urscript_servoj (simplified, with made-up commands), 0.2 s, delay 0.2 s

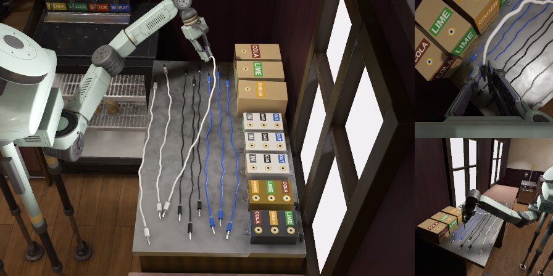R joints -74 106 66 47 73 100 68, 724 436 168, 40 -21 -89, -73 -66 -18, 14. Torso joints 608. Base. Camera 693 -1164 1433, 2 67 -74, 100 0 3
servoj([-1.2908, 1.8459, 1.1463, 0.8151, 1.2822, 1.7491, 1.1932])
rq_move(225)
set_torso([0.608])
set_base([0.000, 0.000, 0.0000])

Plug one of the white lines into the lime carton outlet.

servoj([-1.2226, 1.8156, 1.0665, 0.6450, 1.2138, 1.6438, 1.1215])
rq_move(254)
